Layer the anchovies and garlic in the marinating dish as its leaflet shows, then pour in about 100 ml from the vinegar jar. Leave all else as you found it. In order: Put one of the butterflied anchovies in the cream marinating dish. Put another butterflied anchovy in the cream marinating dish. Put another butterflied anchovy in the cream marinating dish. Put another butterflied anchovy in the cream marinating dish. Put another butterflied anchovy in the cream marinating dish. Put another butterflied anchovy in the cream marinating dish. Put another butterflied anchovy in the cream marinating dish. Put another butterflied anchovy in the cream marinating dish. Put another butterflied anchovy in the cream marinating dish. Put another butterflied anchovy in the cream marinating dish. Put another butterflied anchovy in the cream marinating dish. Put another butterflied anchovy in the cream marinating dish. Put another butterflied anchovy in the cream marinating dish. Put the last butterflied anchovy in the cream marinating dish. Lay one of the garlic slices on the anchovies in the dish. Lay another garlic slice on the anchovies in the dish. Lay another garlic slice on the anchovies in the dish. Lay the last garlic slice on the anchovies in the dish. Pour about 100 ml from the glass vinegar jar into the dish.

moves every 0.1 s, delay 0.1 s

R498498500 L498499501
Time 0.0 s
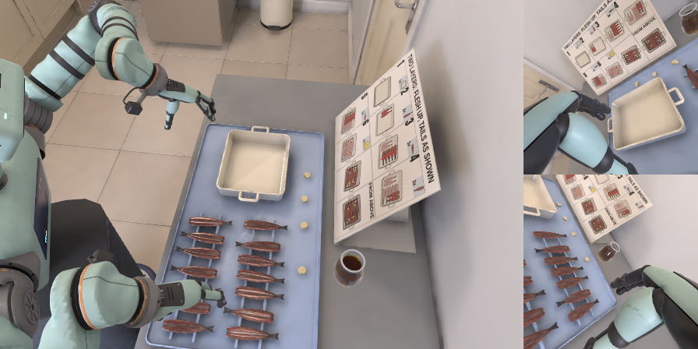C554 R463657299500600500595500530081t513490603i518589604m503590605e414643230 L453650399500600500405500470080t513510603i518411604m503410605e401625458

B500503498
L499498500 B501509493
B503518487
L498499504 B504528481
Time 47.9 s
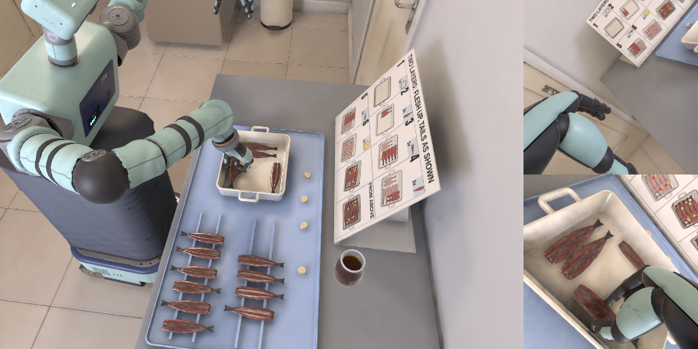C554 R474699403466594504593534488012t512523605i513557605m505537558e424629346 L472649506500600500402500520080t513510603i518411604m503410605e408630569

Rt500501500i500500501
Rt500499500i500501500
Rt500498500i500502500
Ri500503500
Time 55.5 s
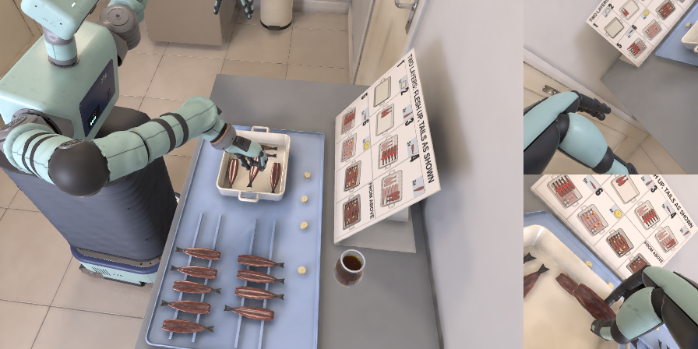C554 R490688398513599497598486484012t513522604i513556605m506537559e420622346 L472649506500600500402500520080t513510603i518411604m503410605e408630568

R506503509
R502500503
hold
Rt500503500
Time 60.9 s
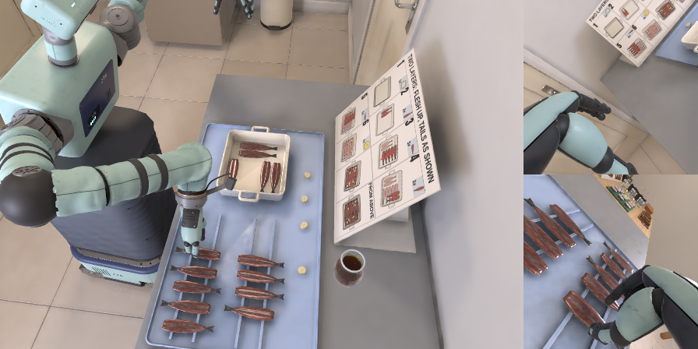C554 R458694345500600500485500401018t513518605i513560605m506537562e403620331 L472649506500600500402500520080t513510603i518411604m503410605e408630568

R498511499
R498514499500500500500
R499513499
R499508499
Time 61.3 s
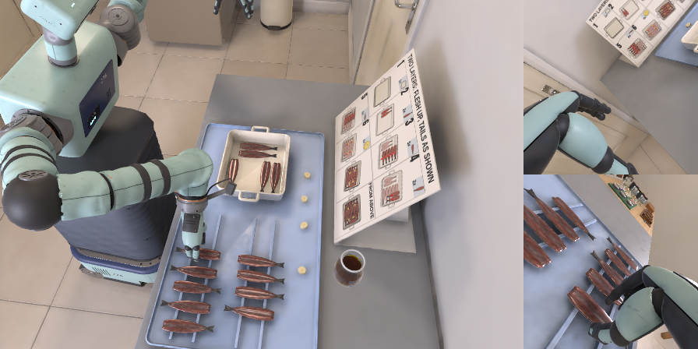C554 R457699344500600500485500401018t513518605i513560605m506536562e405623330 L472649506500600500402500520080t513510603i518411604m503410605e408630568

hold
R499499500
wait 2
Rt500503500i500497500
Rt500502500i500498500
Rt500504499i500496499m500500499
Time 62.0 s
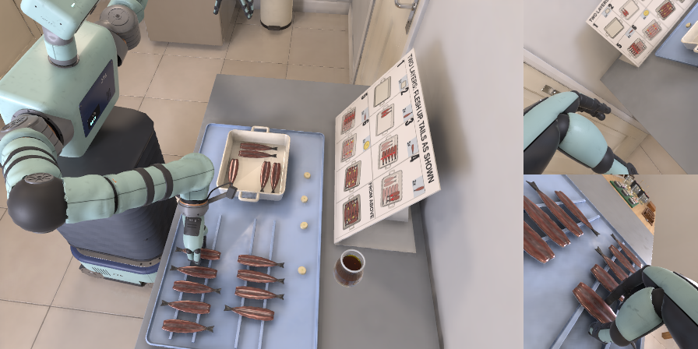C554 R457701344500600500485500401016t513519605i513559605m506536562e406624330 L472649506500600500402500520080t513510603i518411604m503410605e408630568

Rt499503500i499497500m499500500
Rt500503500i500497500
Rm500500498
R499498500t500503499i500496499
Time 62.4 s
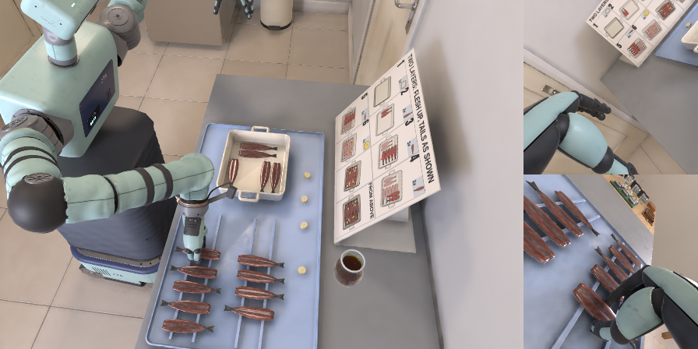C554 R457701344500600500485500401012t513522605i513557605m505536562e406624330 L472649506500600500402500520080t513510603i518411604m503410605e408630568

R499493500t500504499i500496499m500500498
R499485500m500500498
R499473501500499500500
R501466504500496500500
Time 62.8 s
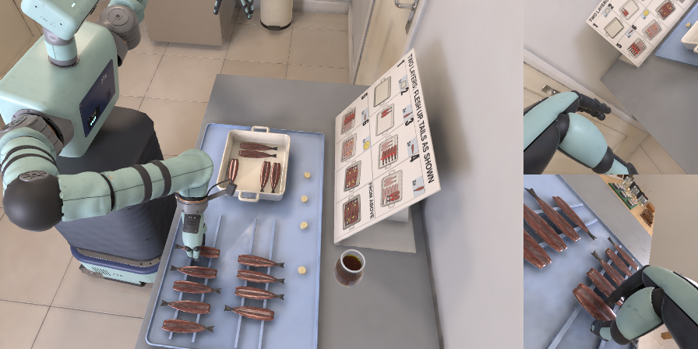C554 R458697344500600500485500401012t513522604i513556605m505537559e405623330 L472649506500600500402500520080t513510603i518411604m503410605e408630568

R505472515501487500500
R510484525502479501500
R512492529502475501500
R513497530502474501500
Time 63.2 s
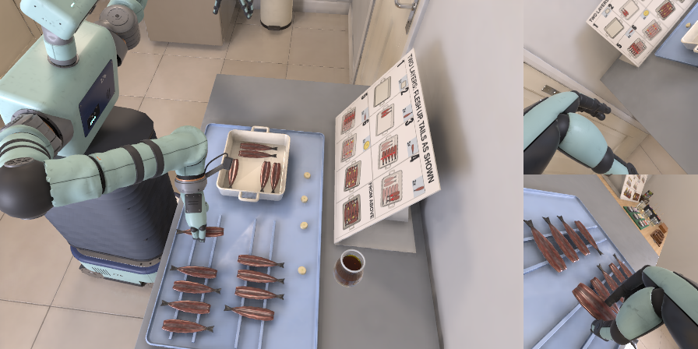C554 R461687352499600502508502400012t513522604i513556605m505537558e403617332 L471649506500600500402500520080t513510603i518411604m503410605e408630568

R513499530503473500500
R512499531503473500500
R512499531503473500500
R513499530503473501500
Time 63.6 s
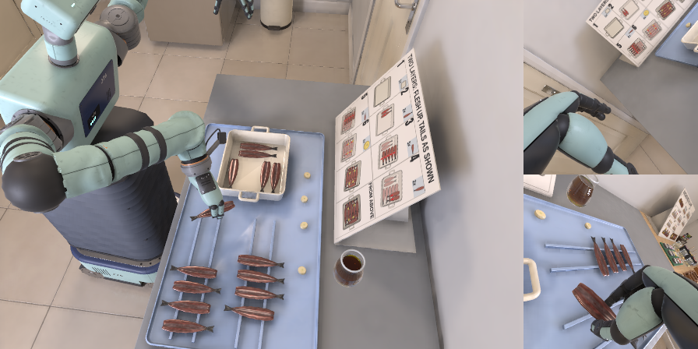C554 R467687366497600504548505412012t513522604i513556605m505537558e406617335 L472649506500600500402500520080t513510603i518411604m503410605e408630568

R513498530502473501500
R513499531502473501500
R513499531502473502500
R513499531502473502500
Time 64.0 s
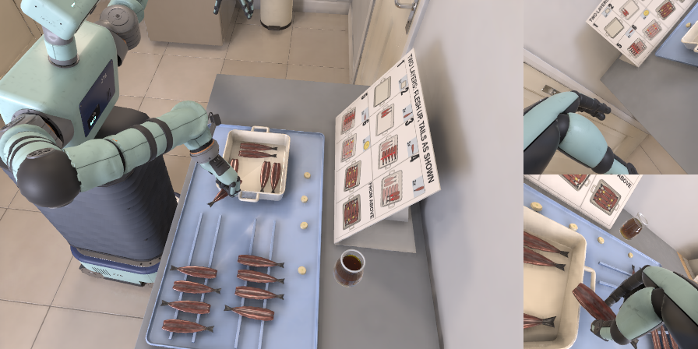C554 R473687380492600504579509439012t513522604i513556605m505537558e410618337 L472649506500600500402500520080t513510603i518411604m503410605e408630568

R513499530502473502500
R513499530502474501500
R512500530502478501500
R511502528502482501500
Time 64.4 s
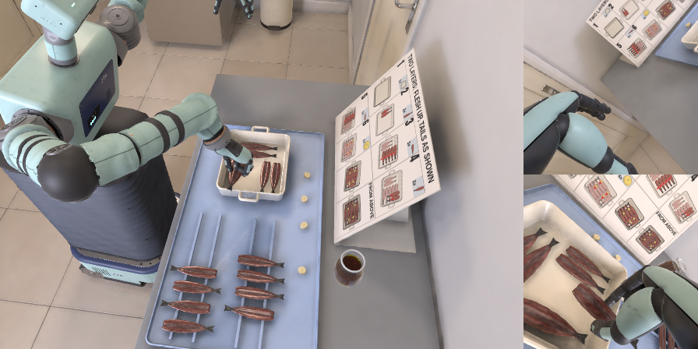C554 R479687395487599501597513478012t513522604i513556605m505537558e417620343 L472649506500600500402500520080t513510603i518411604m503410605e408630568

R509504522502489500500
R506504514501496500500
R502501506
hold
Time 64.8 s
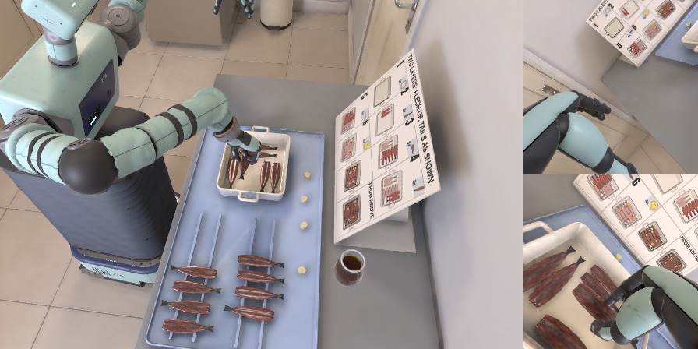C554 R482689402486599501598514488012t513522604i513556605m505537558e421622346 L472649506500600500402500520080t513510603i518411604m503410605e408630568

R499499499501500499500
R499499499
hold
hold
R498501499
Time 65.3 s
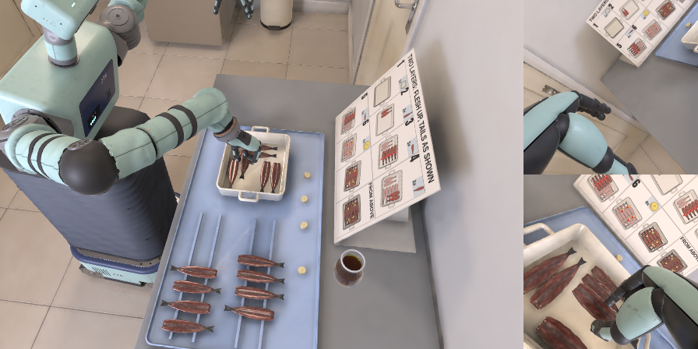C554 R482689403487599502598514488012t513522604i513556605m505537558e421623346 L472649506500600500402500520080t513510603i518411604m503410605e408630569

R498505499
R497510499
R496515499
R496516499
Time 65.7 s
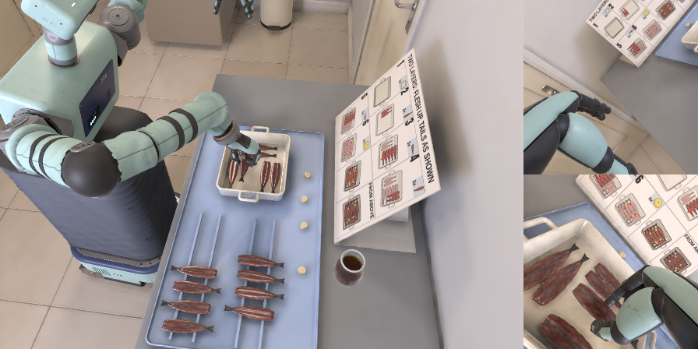C554 R482693402486599502598514488012t513522604i513556605m505537558e422624346 L472649506500600500402500520080t513510603i518411604m503410605e408630568

R497516500
R497511500
R497506500
R498502499
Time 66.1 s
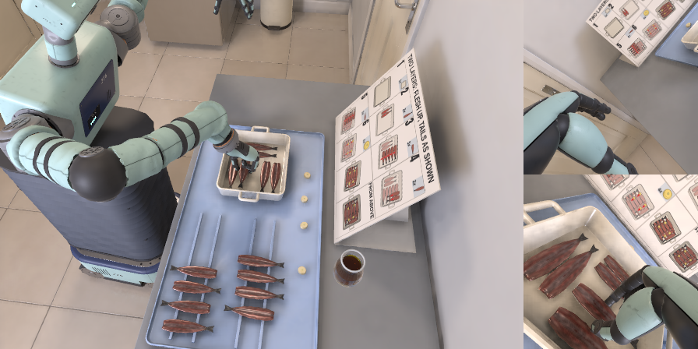C554 R481699403486599502598514488012t513522604i513556605m505537558e423627346 L472649506500600500402500520080t513510603i518411604m503410605e408630568

R499500499
hold
hold
Rt500502500
Rt500501500i500499500
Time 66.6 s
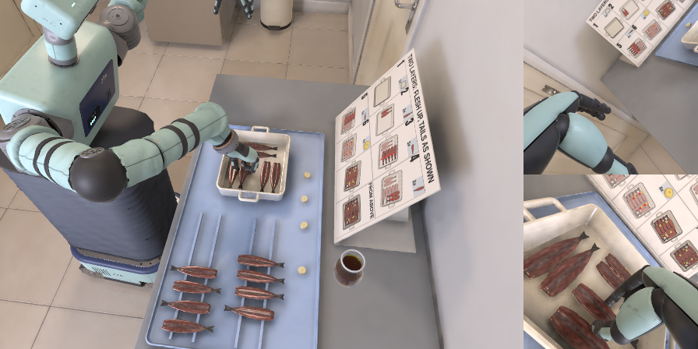C554 R481700402487599502598514488012t513522604i513556605m505537558e423628346 L472649506500600500402500520080t513510603i518411604m503410605e408630569

Rt500499500i500501500
Rt500499500i500502500
Rt500498500i500503500
hold
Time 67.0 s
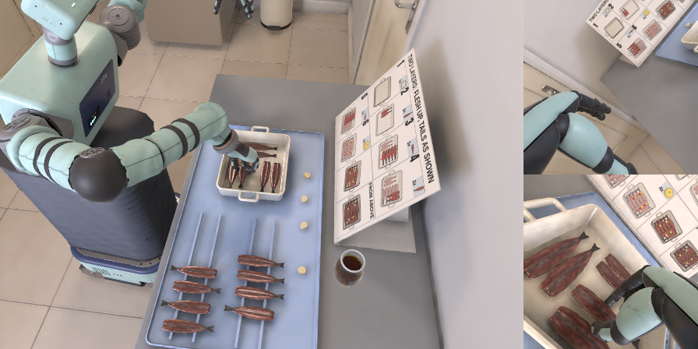C554 R481700402487599502598514488014t513521605i513557605m505537558e423628346 L472649506500600500402500520080t513510603i518411604m503410605e408630568

hold
Ri500502500
R499498499
R499492499
R501484499m500500501
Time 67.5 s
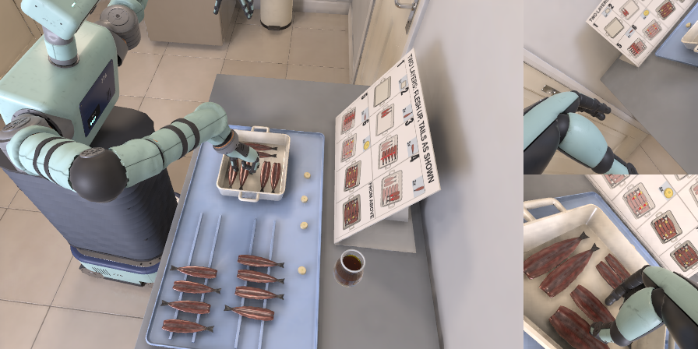C554 R481699402487599502598514488016t513519605i513560605m505536558e423627346 L472649506500600500402500520080t513510603i518411604m503410605e408630568

R502474494500503500500m500500502
R503468487500507500500t500499500m500500503
R503478471499515499500m500500502
R502492455499523498500m500500502
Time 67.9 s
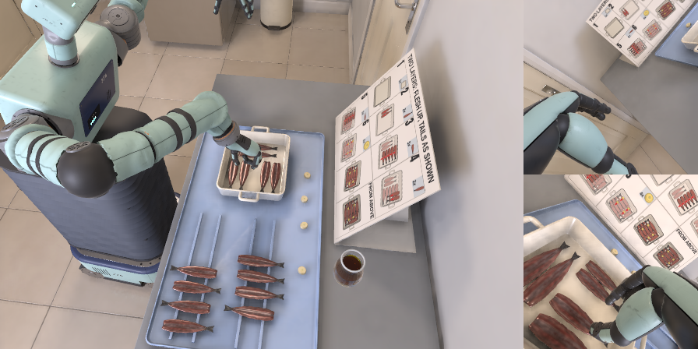C554 R483689398487599503597513480017t513519604i513560605m505536561e420623345 L472649506500600500402500520080t513510603i518411604m503410605e408630569

R501498449499526498500
R501500448498527498500
R501500449498527498500
R501499449498527498500
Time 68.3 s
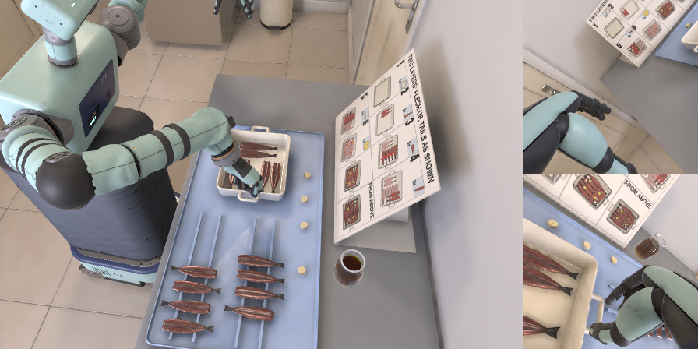C554 R484688376491599506582510444017t513519604i513560605m505536562e414622339 L472649506500600500402500520080t513510603i518411604m503410605e408630568

R501499449498527498500
R501500448497527498500
R501500448497528499500
R501500449497528499500
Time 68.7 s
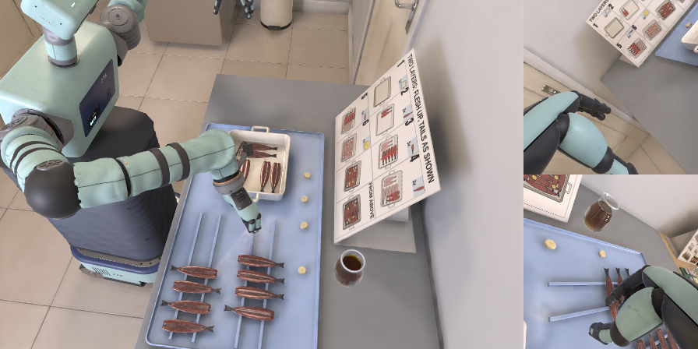C554 R485689354496600506553507415017t513519604i513560605m505536562e411622335 L472649506500600500402500520080t513510603i518411604m503410605e408630569

R501500449497527499500
R501500449496527499500
R501500449496527499500
R502501450497526499500
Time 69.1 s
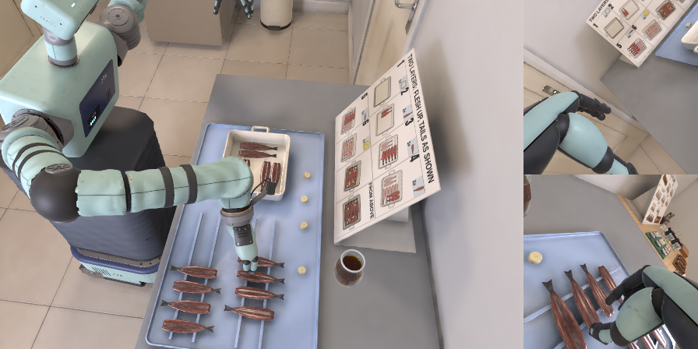C554 R487689328499600503508503400017t513519604i513560605m505536562e413625335 L472649506500600500402500520080t513510603i518411604m503410605e408630569

R502504455497521499500
R501508460497514500500
R500509471498507500500
R499508483
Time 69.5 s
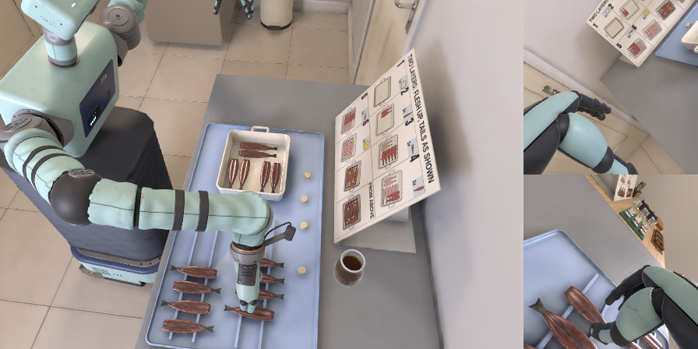C554 R488692311500600500485500401017t513519604i513560605m505536562e417631337 L472649506500600500402500520080t513510603i518411604m503410605e408630569

R499504492499501499500
hold
hold
hold
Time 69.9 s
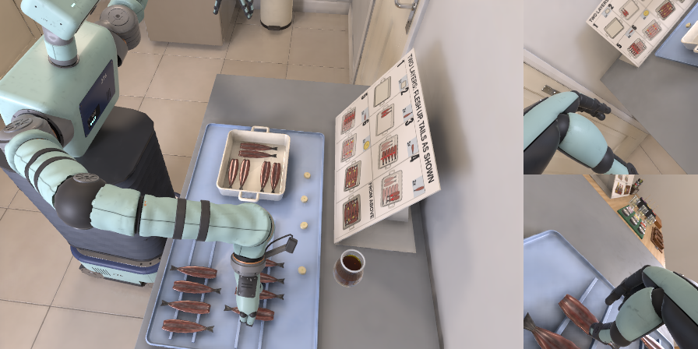C554 R488694309500600500484500401017t513519604i513560605m505536562e418633336 L471649506500600500402500520080t513510603i518411604m503410605e408630569

hold
R499502501
R499505502500499500500
R499510503
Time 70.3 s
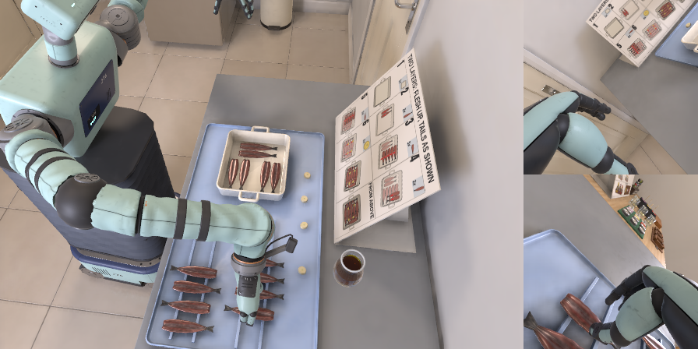C554 R488695309500600500485500401017t513519604i513560605m505536562e418633336 L472649506500600500402500520080t513510603i518411604m503410605e408630569

R499514503
R499513502
R499508501
R498503501
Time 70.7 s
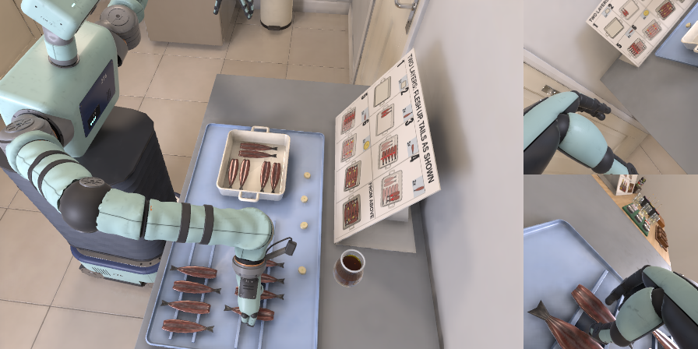C554 R488701310500600500485500401017t513519604i513560605m505536562e419635336 L472649506500600500402500520080t513510603i518411604m503410605e408630569

R498500500
hold
hold
Rt500503500i500498500
Rt500505500i500495500
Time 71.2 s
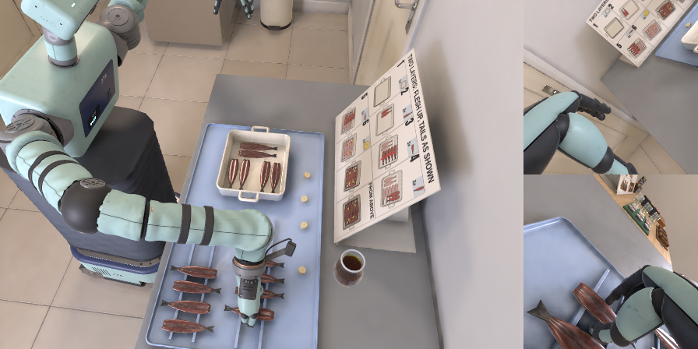C554 R488701310500600500485500401017t513519604i513560605m505536562e419636336 L472649506500600500402500520080t513510603i518411604m503410605e408630569

Rt500504500
Rt500504499
R499497500m500500498
R499492500t500504499i500497499
